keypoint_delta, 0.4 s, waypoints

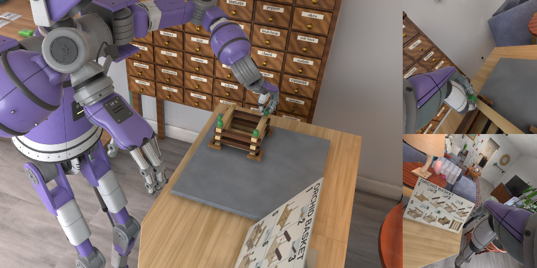R -102 493 523, 0 100 0, 81 0 -59, 96, tips 15 -12 123, 21 106 124, 4 106 125, -13 107 122. L 245 815 1150, 3 100 2, -78 3 -62, 13, tips 15 -32 124, 23 -61 125, 6 -59 125, -10 -42 56. Base. Camera 927, 2 63 78, 100 -3 0

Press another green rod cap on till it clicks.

R500500500 L492480503488500489511499512t500508500i500492500m500490500r500502507 B500500500
